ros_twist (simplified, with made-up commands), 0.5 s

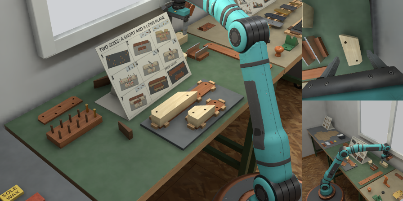R 557 -702 928, 0 0 -100, 87 -50 0, 84. Base. Camera 340 978 1730, 17 -79 -60, -98 -20 -1

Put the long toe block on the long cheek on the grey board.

twist: {linear: {x: 0.001, y: 0.002, z: -0.069}, angular: {x: 0.00, y: 0.00, z: 0.00}}
gripper: {position: 0.084}
cmd_vel: {linear: {x: 0.000, y: 0.000}, angular: {z: 0.000}}
